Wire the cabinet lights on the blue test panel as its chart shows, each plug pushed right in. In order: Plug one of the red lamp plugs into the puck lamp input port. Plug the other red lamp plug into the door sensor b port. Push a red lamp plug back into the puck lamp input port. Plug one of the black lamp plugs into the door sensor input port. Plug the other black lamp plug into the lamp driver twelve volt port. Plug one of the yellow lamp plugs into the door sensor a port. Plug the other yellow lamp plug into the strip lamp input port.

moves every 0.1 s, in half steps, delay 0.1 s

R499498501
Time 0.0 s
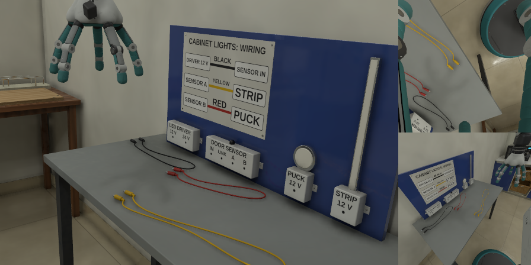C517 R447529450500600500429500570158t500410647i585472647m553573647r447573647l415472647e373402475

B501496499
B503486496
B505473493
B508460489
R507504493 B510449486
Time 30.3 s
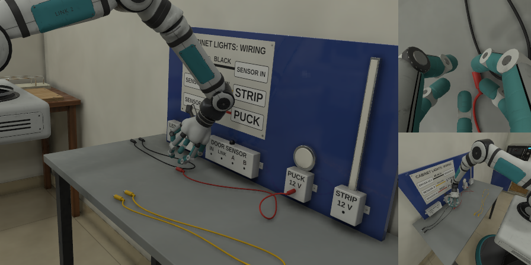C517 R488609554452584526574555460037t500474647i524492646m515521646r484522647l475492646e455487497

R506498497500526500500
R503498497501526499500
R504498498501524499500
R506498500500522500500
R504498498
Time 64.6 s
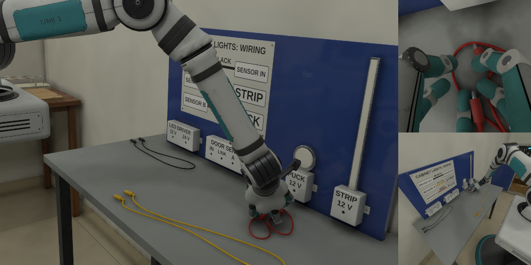C517 R551618485526569568476572435033t500474647i525492647m514519646r485519646l475492647e471495447

R493496499m509517505r491518505
R493490499
R496484499
R496478499m504509502r495510502
R496478499m501504501r498504500
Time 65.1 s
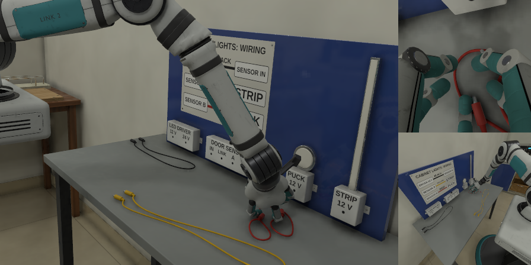C517 R551615485526569568476572435053t500474647i525492647m521532650r478533650l475492647e470493447

Rm497494499r503495498
Rm494488497r507488497
Rm494488496r507488497
R499496501r505491498
hold
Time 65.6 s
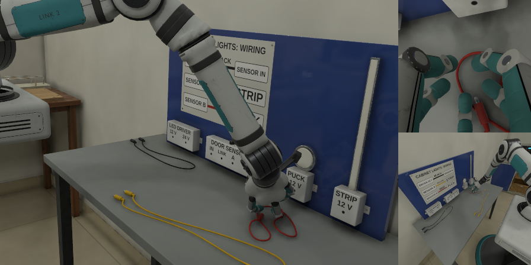C517 R550613485526569568476572435040t500474646i525492647m517523647r483524648l475492647e470491447

R499494501496500502500r501498499
R500492508489498506500
R502488513483498509500
R501490511478500510500
R501488511476500508500
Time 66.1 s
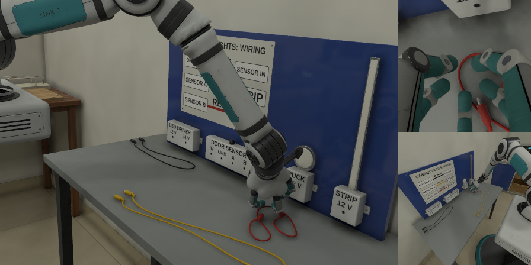C517 R551611487521576561473565429036t500474647i525492647m516522646r485521647l475492647e469489449

R502486513481500507500
R503488511486500504500
hold
hold
hold
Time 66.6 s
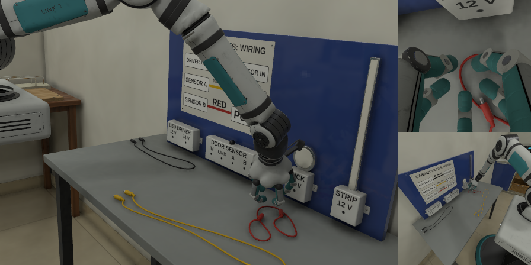C517 R552610489518584551471554421036t500474647i525492647m516522646r485521647l475492647e468485455

hold
hold
R496498502
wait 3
R483498474500508500500
R471498449500514500500
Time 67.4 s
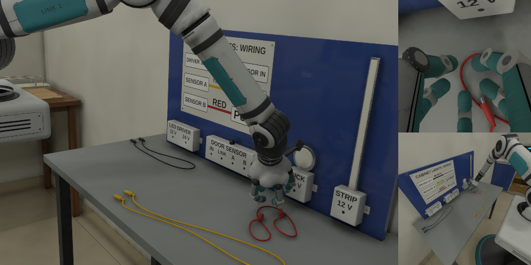C517 R551610489518584551471554421036t500474647i525492647m516522646r485521647l475492647e468485455

R469496439500514500500
R473496449500510500500
R484498470500506500500
hold
hold
